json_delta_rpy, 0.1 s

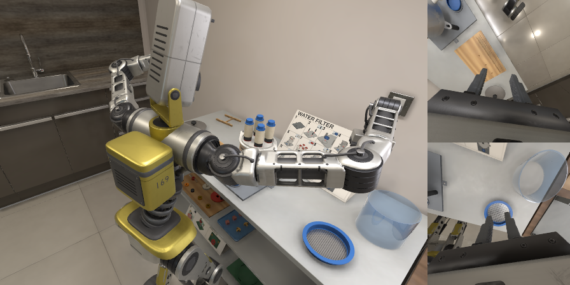R 431 -508 297, 0 1 -100, 26 -97 -1, 26. L 402 257 353, 0 -1 -100, -48 88 -1, 50. Base. Camera -381 -483 767, 69 50 -53, 60 -80 3

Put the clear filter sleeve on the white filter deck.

{"right": {"position": {"x": 3.1, "y": -22.7, "z": -15.7}, "rotation": {"roll": -0.1, "pitch": 0.0, "yaw": 7.7}}}
